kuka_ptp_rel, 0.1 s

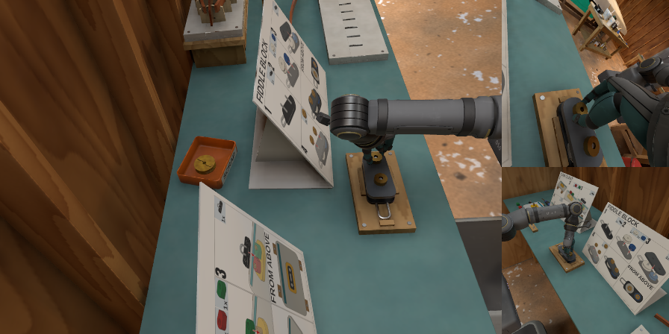R joints -43 68 -71 57 34 112 131, 494 50 64, 1 -1 -100, -82 -57 0, 12, tips 12 21 104, 12 55 106, 6 38 53. Torso joints 462. Base. Camera 677 622 724, 10 -65 -76, -99 -2 -12

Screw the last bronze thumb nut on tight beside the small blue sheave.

GRIP(10.6)
SET_thumb({thumb_x -2.5, thumb_y -13.3, thumb_z 3.0})
SET_index({index_x -2.2, index_y 13.5, index_z 3.9})
